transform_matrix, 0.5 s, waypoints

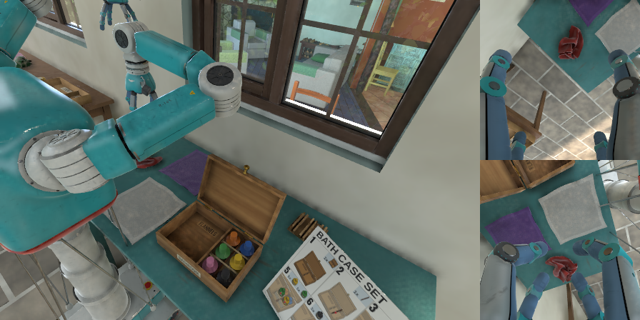R 307 -89 450, 1 1 -100, -34 94 1, 42, tips 0 -27 123, 28 0 123, 0 28 123, -27 0 123. L 499 284 616, 0 0 -100, 0 -100 0, 126, tips 0 73 123, 73 0 123, 0 -73 123, -73 0 123. Base. Camera -80 -699 811, 67 42 -61, 59 -80 10
right matrix: -0.939 -0.345 0.007 0.307 -0.345 0.939 0.008 -0.089 -0.009 0.005 -1.000 0.450; gripper: 0.042; thumb: 0.000 -0.027 0.123; index: 0.028 0.000 0.123; middle: 0.000 0.028 0.123; ring: -0.027 0.000 0.123
left matrix: 1.000 0.004 -0.001 0.499 0.004 -1.000 0.001 0.284 -0.001 -0.001 -1.000 0.616; gripper: 0.126; thumb: 0.000 0.073 0.123; index: 0.073 0.000 0.123; middle: 0.000 -0.073 0.123; ring: -0.073 0.000 0.123
base: 0.000 0.000 0.000

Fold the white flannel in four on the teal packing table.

right matrix: -0.924 -0.382 0.004 0.303 -0.382 0.924 0.008 -0.094 -0.007 0.006 -1.000 0.425; gripper: 0.057; thumb: 0.000 -0.035 0.123; index: 0.035 0.000 0.123; middle: 0.000 0.035 0.123; ring: -0.035 0.000 0.124
left matrix: 0.986 0.165 0.002 0.489 0.165 -0.986 -0.005 0.274 0.001 0.005 -1.000 0.585; gripper: 0.096; thumb: 0.000 0.056 0.123; index: 0.051 0.000 0.124; middle: 0.000 -0.051 0.124; ring: -0.051 0.000 0.124
